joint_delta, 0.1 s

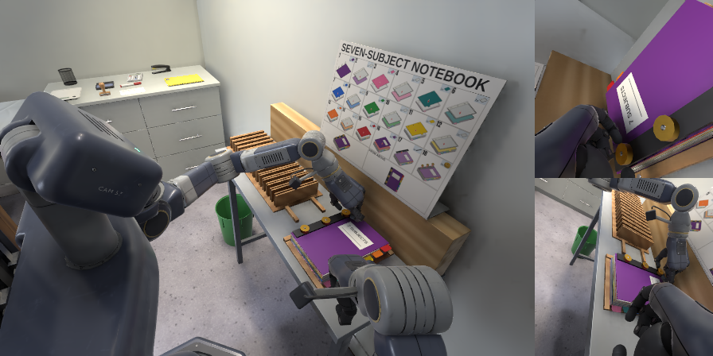R joints 53 84 -43 113 104 -98 0, 368 -147 115, 0 0 -100, 46 89 0, 19, tips 17 24 106, 17 70 108, 6 44 74, -10 41 66, -21 39 60. L joints 29 84 -64 75 86 -74 -44, 599 70 43, 33 7 -94, -17 98 1, 18, tips 17 -23 106, 17 -70 108, 7 -42 70, -10 -40 61, -22 -40 55. Torso joints 341. Base. Camera 133 -320 594, 37 71 -60, 88 -47 -1

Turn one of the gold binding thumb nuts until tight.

R500500500500500500500499t500500500i500500500m500500500l500500500 L501525453582342516831499t500500500i500501500m500499503r500500502l500500502
